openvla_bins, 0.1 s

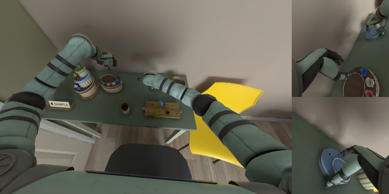R 70 -104 723, 6 46 89, 48 -79 38, 81, tips 13 -11 103, 18 89 104, 3 89 105. L -205 -180 588, 1 54 84, -49 74 -47, 32, tips 13 -17 105, 20 -61 105, 5 -62 105. Base. Head 4 51. Camera 568, -1 -54 -84

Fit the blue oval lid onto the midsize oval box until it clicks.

128 128 128 128 128 128 226 128 128 128 128 128 128 128 128 128 128 128 128 128 128 128 101 128 128 128 128 128 128 128 128 128 128 128 128 128 128
